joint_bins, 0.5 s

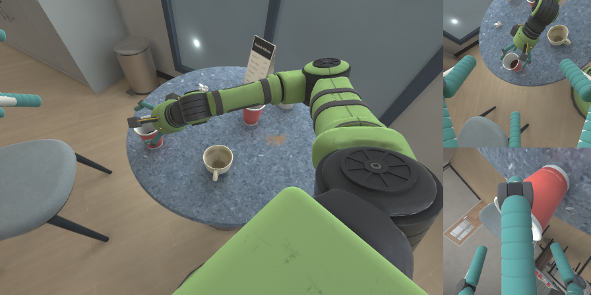R joints 70 58 -87 117 -149 46 -30, 571 -165 853, 73 29 -62, -57 -22 -79, 102. L joints 80 30 -36 111 -85 88 4, 442 5 1147, 21 -75 -63, -96 -27 0, 102. Torso joints 644. Camera 106 -49 1305, 45 -39 -80, -66 -76 0

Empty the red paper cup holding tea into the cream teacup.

127 113 128 106 130 122 123 255 128 128 128 128 128 128 128 255 128
